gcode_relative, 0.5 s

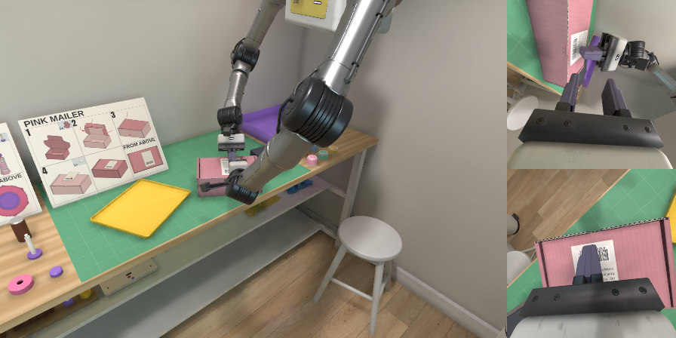R 288 -64 108, 12 60 -79, 98 -20 0, 0. L 312 62 158, -19 -95 -26, -4 -25 97, 40. Base. Camera 557 866 664, -30 -80 -51, -94 34 3

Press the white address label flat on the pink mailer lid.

T1 G91 G1 X2.6 Y11.5 Z-14.2 A0.0 B0.0 C0.0 S0.1
